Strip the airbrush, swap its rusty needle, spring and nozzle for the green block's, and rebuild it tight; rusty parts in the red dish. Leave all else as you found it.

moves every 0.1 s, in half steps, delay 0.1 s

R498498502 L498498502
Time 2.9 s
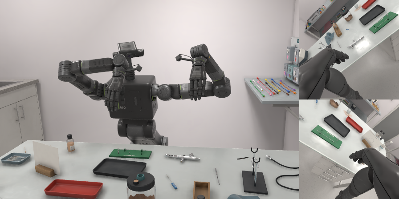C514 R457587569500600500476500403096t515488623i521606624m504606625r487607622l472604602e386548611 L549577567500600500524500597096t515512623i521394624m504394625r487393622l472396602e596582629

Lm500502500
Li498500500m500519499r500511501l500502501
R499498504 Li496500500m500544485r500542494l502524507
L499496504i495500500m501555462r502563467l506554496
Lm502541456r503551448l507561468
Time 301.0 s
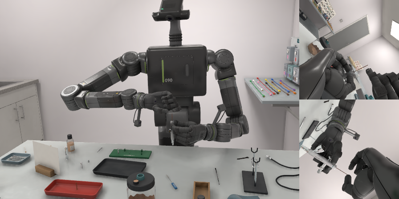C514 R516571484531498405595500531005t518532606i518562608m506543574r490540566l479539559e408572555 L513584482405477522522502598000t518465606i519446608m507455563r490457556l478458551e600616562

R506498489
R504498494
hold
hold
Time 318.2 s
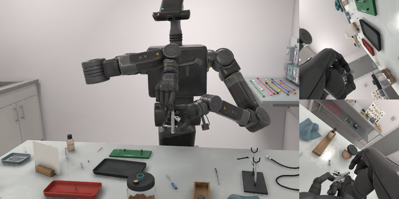C514 R516572482497600493472492404007t517531606i518563608m506543574r490540566l478539559e446534514 L515589480463524410593500462000t518465606i519446608m507455563r490457556l478458551e616605548

R497500503500520500500
hold
hold
hold
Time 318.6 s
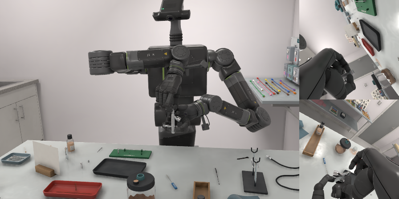C514 R516573482495600493455492411007t517531606i518563608m506543574r490540566l478539559e450529513 L515589480463524410593500462000t518465606i519446608m507455563r490457556l478458551e617605548

hold
R502500504t500505500i500495500e503490501
Re503486501 Le495504504
R501498502
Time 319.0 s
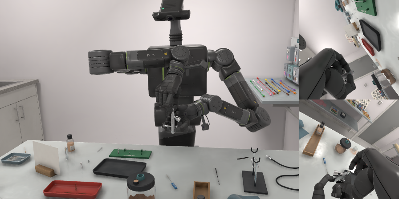C514 R516573482496600493455492411004t517533606i518561608m506543574r490540566l478539559e450528513 L515589480463524410593500462000t518465606i519446608m507455563r490457556l478458551e617605548

Ri500495500
Rt500501500i500495500e501490502
R499498503500496500500t500501500i501495500
R501498502498494501500t500498500i500499500e495482504
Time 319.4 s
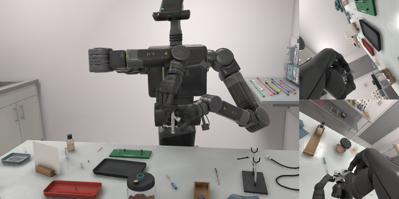C514 R516573482495600493455492411000t517536607i519556608m506543574r490540566l478539559e451526513 L515589480463524410593500462000t518465606i519446608m507455563r490457556l478458551e616605548

R499498503498490501500t501502498i501497498m500500499r500500499e492474508
R499498503500478500500t501506496i501494496m500500497r500500497l501500497e482474513
R499498503503466501500t501509495i501492495
R499496503503458501500m500500497r500500497
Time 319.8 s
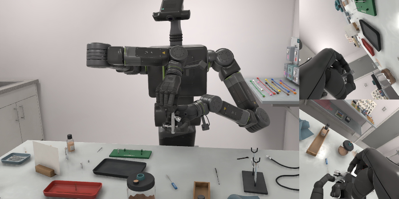C514 R516573482496600493466492406000t518536606i519555608m506543572r490540564l479539558e449522515 L515589480463524410593500462000t518465606i519446608m507455563r490457556l478458551e616605548

R498498501500452500500t501509495i502491495m500500497r500500497l501501497
R498498501500448500500t500509496m500500497
R499498503500448500500m500500497r500500497
R501498502500450500500m500500497r500501497l500500498
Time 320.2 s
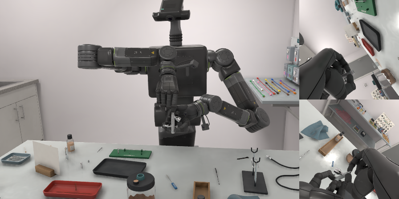C514 R516573482497600493500493400000t518536606i520554608m507544569r490540561l479540555e439523518 L515589480463524410593500462000t518465606i519446608m507455563r490457556l478458551e616605548

R501498502502450499500
R501498502502450499500m500500497r500501497l500500498
R500498500500450500500
R500498500500456500500
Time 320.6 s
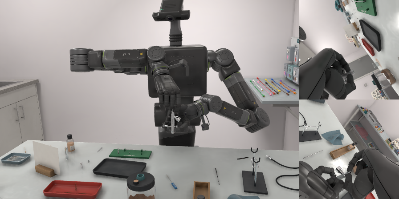C514 R516573482500600493536493407000t517536606i520554608m507544565r490541558l479540552e430526523 L515589480463524410593500462000t518465606i519446608m507455563r490457556l478458551e616605548

R501498502500466500500m500501498r500501499l500501499
R501498502500480500500
hold
hold
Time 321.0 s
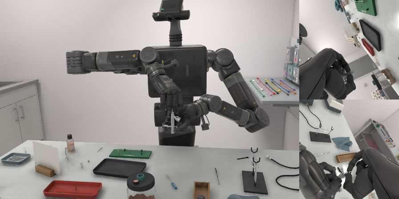C514 R516573481501600493554494416000t517536606i520554608m507545563r490542556l478541551e425529526 L515589480463524410593500462000t518465606i519446608m507455563r490457556l478458551e616605548

hold
R502498504500488500500t502507497i500493496r499501499l500501500
R499498503500474500500t502505497i500494496
R499498503502454499500t502504498i500495497
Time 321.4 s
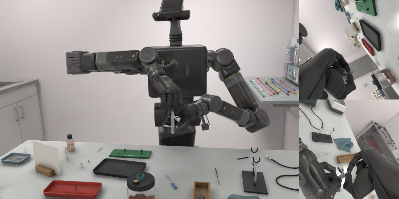C514 R516573482502600493559494420000t517536606i520554608m507545563r490543556l478542551e425529526 L515589480463524410593500462000t518465606i519446608m507455563r490457556l478458551e616605548

R499500503503436501500
R501500502501426502500t500503498i500496498
R503498501501424502500i500497498m500500501r500500501
R503498501500422500500t500503499l501499501e517524484
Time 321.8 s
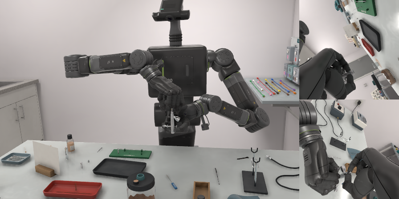C514 R516573482503600496588495453000t519536606i519554608m507545563r490543556l478542551e423532527 L515589480463524410593500462000t518465606i519445608m507455563r490457556l478458551e616605548

R503498501500424500500m500500502r500499502
R503498503501422502500l501499501
R504500505501422502500t500502499m500500502l500500501
R503498503501422502500r500500501l500500501
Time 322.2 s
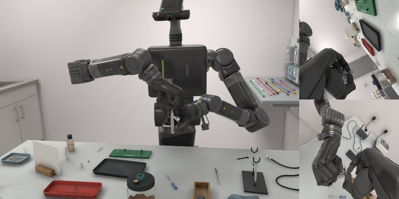C514 R517573482504600499600496506000t519536606i519555608m507545565r490542558l479541552e428538523 L515589480463524410593500462000t518465606i519445608m507455563r490457556l478458551e616605548

R502498504501424502500e563506465
R502498504501424502500m500500501r500500501
R502498504501424502500l501500501
R502500504501424502500e576494473
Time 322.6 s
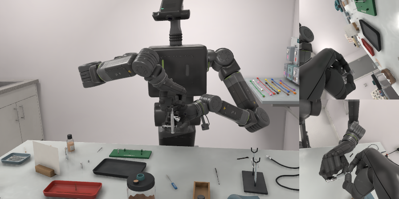C514 R517573482503600502582496557000t519536606i519555608m507544566r490542559l478541553e441540516 L515589480464524410593500462000t518465606i519445608m507455563r490457556l478458551e616605548

R502498504501424502500
R500498504501426502500e576476479
R500498504501426502500e570458486 Le501500497
R500498504499426503500e570448491
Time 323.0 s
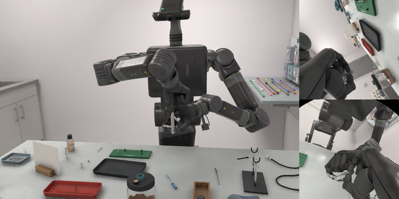C514 R517573482501600504541496591000t519536606i519555608m507544566r490542559l479541554e456538511 L515589480464525410593500462000t518465606i519445608m507455563r490457556l478458551e616605548

R500498504501428502500e570428500
R499498503501438502500e562424507
R496500502500452500500e552434510
R497496503500472500500
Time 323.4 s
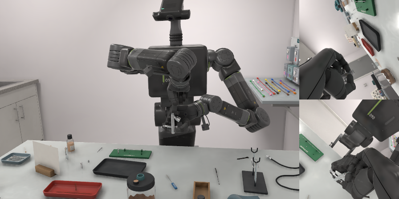C514 R517573483498600505495495600000t518536606i519554608m507544566r490542559l479541554e470524510 L515589480463524410593500462000t518465606i519445608m507455563r490457556l478458551e616605548

hold
hold
R498500501
hold
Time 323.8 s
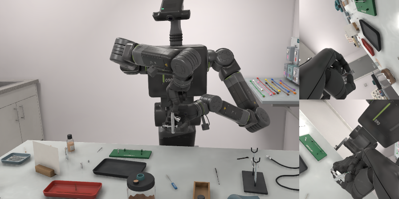C514 R517573483497600504487495599000t518536606i519554608m507544566r490542559l479541554e474520511 L515589480463524410593500462000t518465606i519445608m507455563r490457556l478458551e616605548

Rt499501500i500498500
R500498504499502498500t500501500i500499500
R499498503499510498500t500499500i500501500
R499498503500524500500t501498500i500502500e487496501
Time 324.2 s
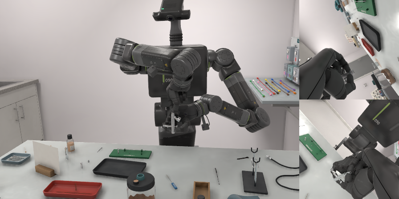C514 R517573483498600504488496599000t518535606i519555608m507544566r490542559l479541554e474520511 L515589480463524410593500462000t518465606i519446608m507455563r490457556l478458551e616605548

R498500501500544500500t501497500i500503500
R500498500497566499500t500497500i499503499
R498498501497584497500t499496500i499506499m500499503r500500502l500500502e417512504
R496498502498596496500t499498500m500500502r500500503e393518515
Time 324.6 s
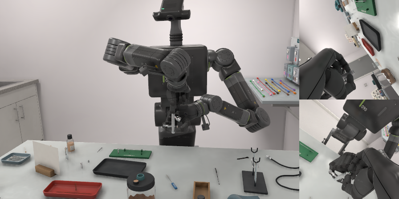C514 R518573482499600504524497597004t519532606i518558607m507544566r490542559l479541554e467519511 L515589480463524410593500462000t518465606i519446608m507455563r490457556l478458551e616605548

R496498500498604496500i499504500m500500502r500501503e383530522
R497496499498608496500m500500505r500500502l500500502
R498496501498608496500r500500502e393490545
R499496503497608497500m500500504l500500502
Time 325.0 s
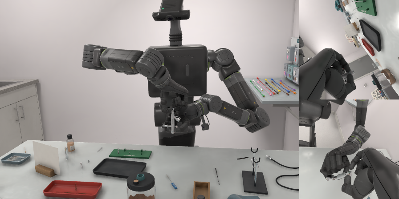C514 R517573482503600502583497555007t518531606i518563607m507544571r490542563l478541557e445523516 L515589480463524410593500462000t518465606i519446608m507455563r490457556l478458551e616605548

R499498503497606497500r500500502e423452558
R499498503497602497500r500499501l500499501
R499496503498596496500r500499501e477416552
R501496502498584496500r500499501
